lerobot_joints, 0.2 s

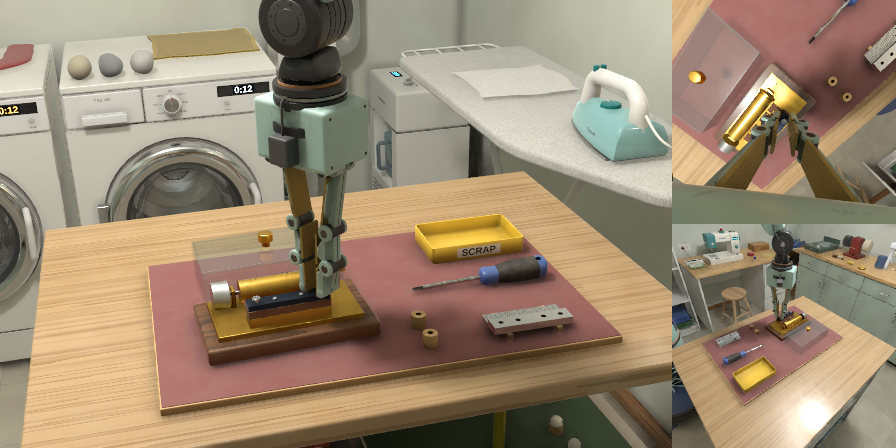R joints 41 37 109 0 34 103, 582 -474 99, 0 0 -100, -60 80 0, 17. Torso joints 145. Camera 755 580 652, -17 -90 -41, -98 20 -3
{"j1.pos": 40.6, "j2.pos": 37.2, "j3.pos": 109.1, "j4.pos": -0.4, "j5.pos": 33.5, "j6.pos": 102.6, "grip.pos": 10, "t1.pos": 145.3}

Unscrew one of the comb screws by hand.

{"j1.pos": 40.5, "j2.pos": 37.3, "j3.pos": 109.0, "j4.pos": -0.4, "j5.pos": 33.7, "j6.pos": 122.7, "grip.pos": 10, "t1.pos": 145.3}
